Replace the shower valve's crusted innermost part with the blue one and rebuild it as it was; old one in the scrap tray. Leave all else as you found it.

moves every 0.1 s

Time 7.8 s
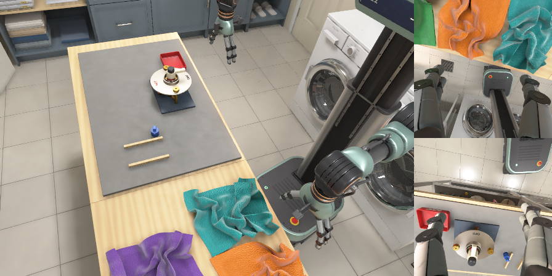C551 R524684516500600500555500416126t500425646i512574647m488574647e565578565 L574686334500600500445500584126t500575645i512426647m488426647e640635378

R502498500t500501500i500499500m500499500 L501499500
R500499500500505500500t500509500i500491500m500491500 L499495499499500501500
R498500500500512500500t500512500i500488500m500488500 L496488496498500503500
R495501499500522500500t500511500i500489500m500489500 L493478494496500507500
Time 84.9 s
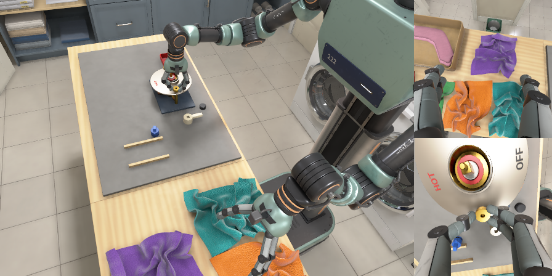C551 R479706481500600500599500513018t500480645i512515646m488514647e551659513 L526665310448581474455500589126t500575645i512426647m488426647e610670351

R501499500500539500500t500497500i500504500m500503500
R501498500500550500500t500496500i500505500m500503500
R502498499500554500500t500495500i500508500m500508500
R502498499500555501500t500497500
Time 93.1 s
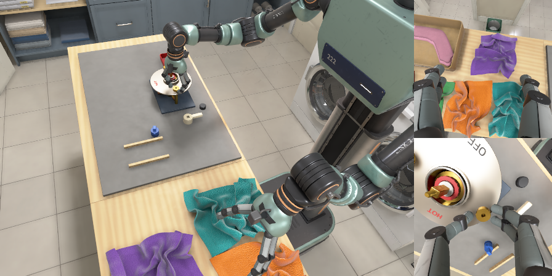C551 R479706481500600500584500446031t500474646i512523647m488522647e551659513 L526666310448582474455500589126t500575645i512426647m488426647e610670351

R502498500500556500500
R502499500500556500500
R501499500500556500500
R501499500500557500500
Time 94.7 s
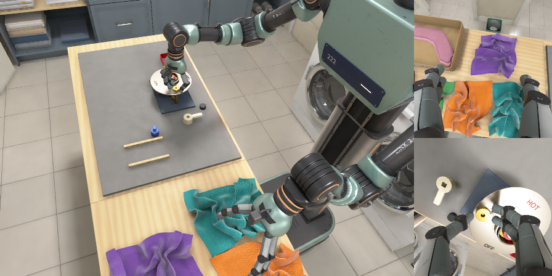C551 R479706481500600500414500551031t500476646i512523647m488523647e551659513 L526665310448581474455500589126t500575645i512426647m488426647e610670351

R501499500500556500500
R501499500500557500500
R501499500500557500500
R502499500500555500500
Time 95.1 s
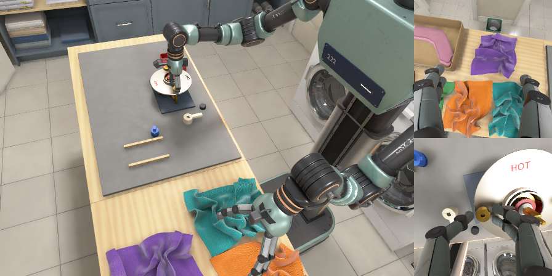C551 R479706481500600500477500597031t500476646i512523647m488523647e551659513 L526665310448581474455500589126t500575645i512426647m488426647e610670351

R502499500500557500500
R501499500501556500500
R501500500501556500500
R501500499500553501500
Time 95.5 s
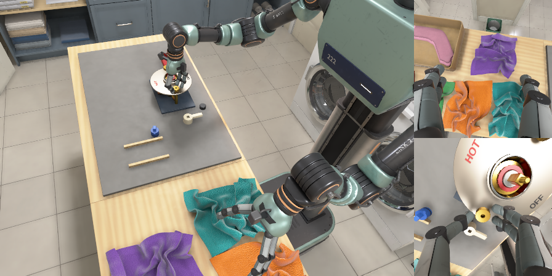C551 R479706481500600500561499579031t500476646i512523647m488523647e551659513 L526665310448581474455500589126t500575645i512426647m488426647e610670351

R502499499500534501500
R502498500500514500500
hold
R501499500500500500500
Rt500505500i500496500m500495500
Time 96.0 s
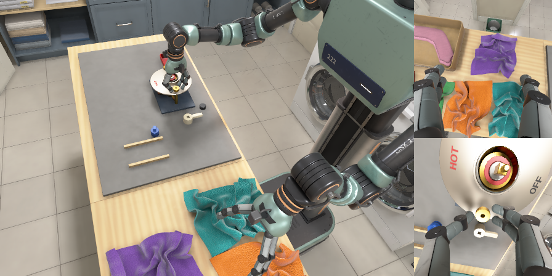C551 R479706481500600500577500564031t500476646i512523647m488523647e551659513 L526665310448581474455500589126t500575645i512426647m488426647e610670351

Rt500506500i500495500m500494500
R501499500500499500500t500506500i500495500
R501499500500498500500t500501500i500495500m500494500
R502499500500498500500i500495500m500494500
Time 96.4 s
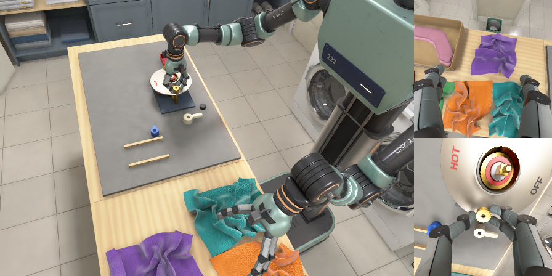C551 R479707481500600500576500565021t500480646i512518647m488517647e551659513 L526666310448582474455500589126t500575645i512426647m488426647e610670351

R502499500500497500500i500495500m500494500
R501498500500495500500i500495500m500500499
R501498500500489500500t500506498i500498499m500497498
R501499499500481501500t500512496i500494497m500492497
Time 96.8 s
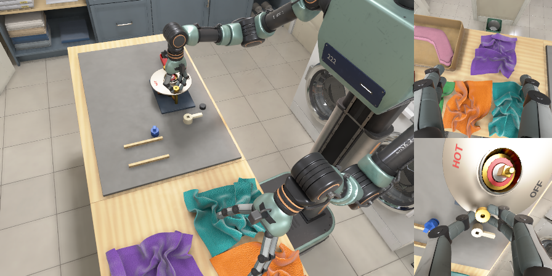C551 R479706481500600500570499571019t500479646i512515647m488515647e551659513 L526665310448581474455500589126t500575645i512426647m488426647e610670351

R501499499500466501500t500517494i500490496m500488496
R501498500500453500500t500512496i500492497m500491497
R501498500500445500500i500492497m500491497
R501498500500443500500t500511496
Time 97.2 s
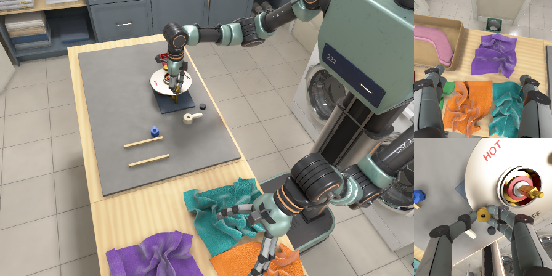C551 R479707481500600500518500598015t500482645i512515646m488514646e551659513 L526666309448582474455500589126t500575645i512426647m488426647e610670351

R501498500500443500500i500492497
R501498500500444500500m500490497
R501497500500443500500t500512495
R501497500500443500500t500513495i500491496m500490496
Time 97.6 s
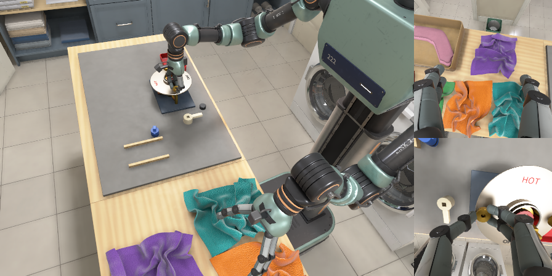C551 R479706481500600500440500580015t500482645i512515646m488514647e551659513 L526665310448581474455500589126t500575645i512426647m488426647e610670351

R501498500500444500500t500514494i500490496m500489495
R501497500500443500500t500516494i500489496m500488495
R501497500500443500500
R501497500500444500500
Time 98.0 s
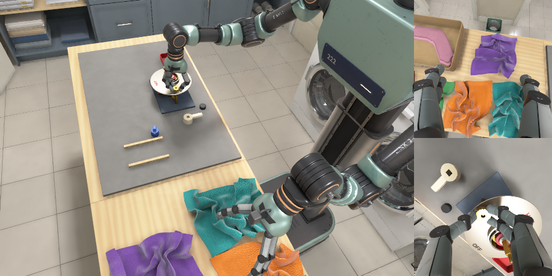C551 R479706481500600501401500514015t500482645i512514646m488513646e551659513 L526665310448582474455500589126t500575645i512426647m488426647e610670351

R501497500499442500500t500516493
R501497500499442500500
R501497500500443500500
R501497500500444501500
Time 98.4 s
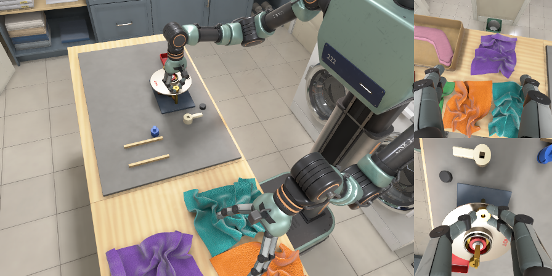C551 R479706481500600500422500438015t500482645i512514646m488513646e551659513 L526665310448581474455500589126t500575645i512426647m488426647e610670351

R501497499500443501500
R501497499500443500500
R501497499500444500500
R501496499500444500500
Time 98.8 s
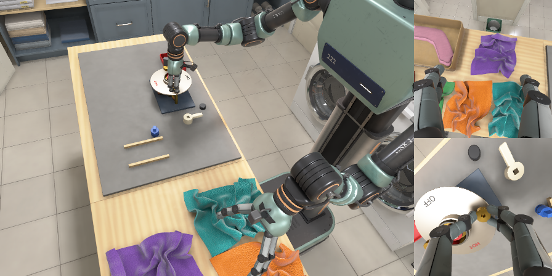C551 R479706481500600500491500400015t500482645i512514646m488513646e551659513 L526665310448581474455500589126t500575645i512426647m488426647e610670351

R501496499500444500500
R501496499500443500500
R502496499500443501500
R502498500500443501500
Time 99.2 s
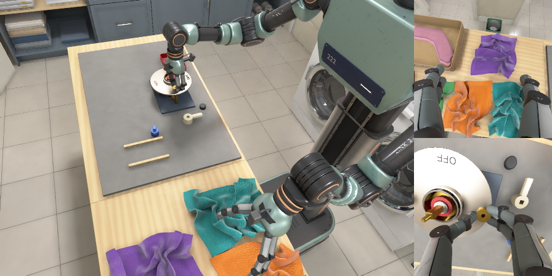C551 R479705481500600500565500424014t500482645i512514646m488513646e551659513 L526665310448581474455500589126t500575645i512426647m488426647e610670351

R502499500500443500500
R501499500500444500500
R501499500500444500500
R502498500500447500500
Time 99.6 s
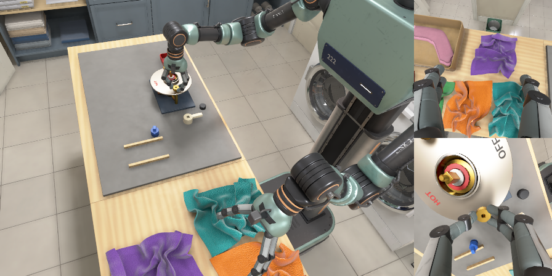C551 R479706481500600500600500494014t500483645i512514646m488514646e551659513 L526666310448582474455500589126t500575645i512426647m488426647e610670351

R502498500500465500500
R502498500500485501500
hold
R501499500
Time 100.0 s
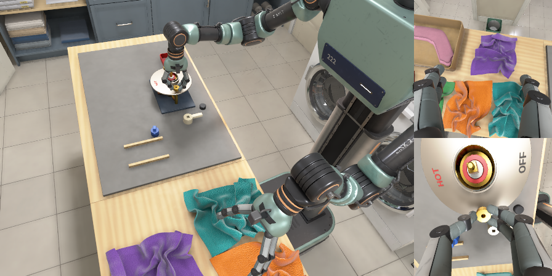C551 R479705481500600500597500526014t500483645i512514646m488514646e551658514 L526666310448582474455500589126t500575645i512426647m488426647e610670351

R501498500
R501491500
R501484499500502500500
R501485496500510500500
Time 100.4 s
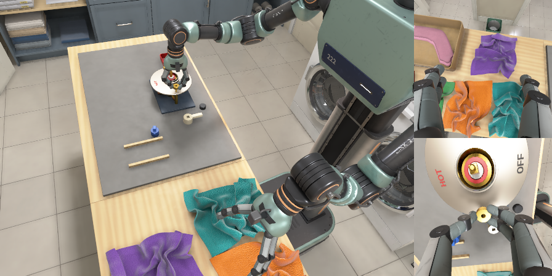C551 R479704481500600500597500525014t500483645i512514646m488514646e550657514 L526666310448582474455500589126t500575645i512426647m488426647e610670351

R502490491500519500500
R502497484500528500500
R502502479500536500500
R502509475500539500500
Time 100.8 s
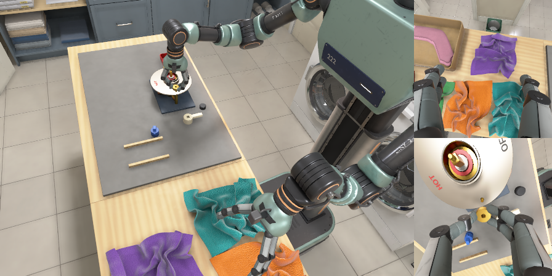C551 R479701475500600500599500487014t500483645i512514646m488514646e549660509 L526665310448581474455500589126t500575645i512426647m488426647e610670351

R502513472500539500500
R503518471500539500500t500514494i500488495
R502520472500539500500
R502522474500539500500
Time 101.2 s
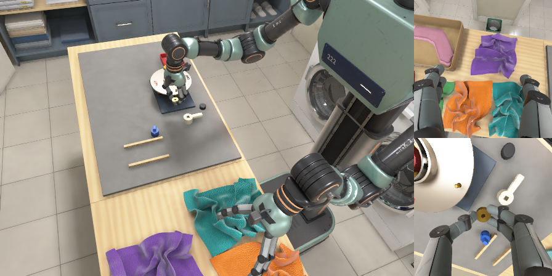C551 R479709463500600500577500437014t500482645i512514646m488513646e551666496 L526666309448581474455500589126t500575645i512426647m488426647e610670351

R502525477500539500500
R502526483500532500500
R501526488500526500500
R501525494500514501500
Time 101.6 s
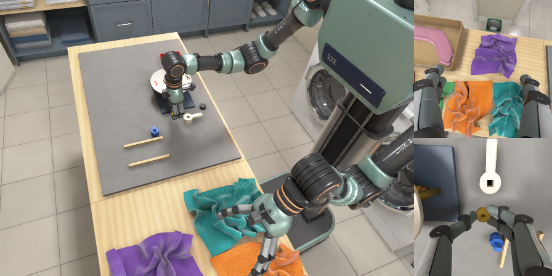C551 R479720456501600500540500408014t500482645i512514646m488513646e552670486 L526666309448581474455500589126t500575645i512426647m488426647e610670351

R501524498500505501500
R502517501
R501508500500500500500
R501502500
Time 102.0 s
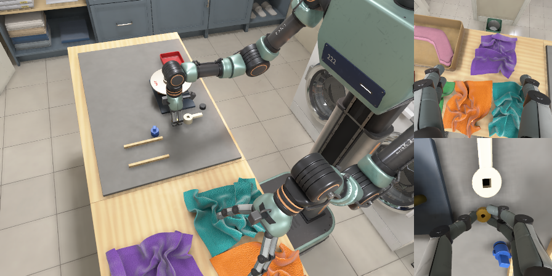C551 R479727455500600500535500406014t500482645i512514646m488513646e554671484 L526666310448581474455500589126t500575645i512426647m488426647e610670351

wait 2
R501501500t500511496i500492497m500491497
Rt500504499i500497499m500497499
Rt500499500i500501500m500501500
R501500500t500498500i500502500m500502500
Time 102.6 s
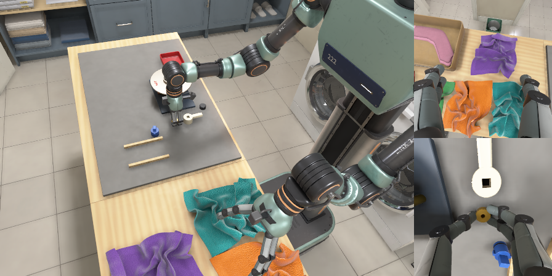C551 R479727455500600500535500406016t500481646i512515646m488514646e554671484 L526665309448581474455500589126t500575645i512426647m488426647e610670351

R501499500t500497500i500503500m500503500
Rt500496500i500504500m500504500
R501497500t500487500i500515500m500516500
R502495501i500516500m500517500
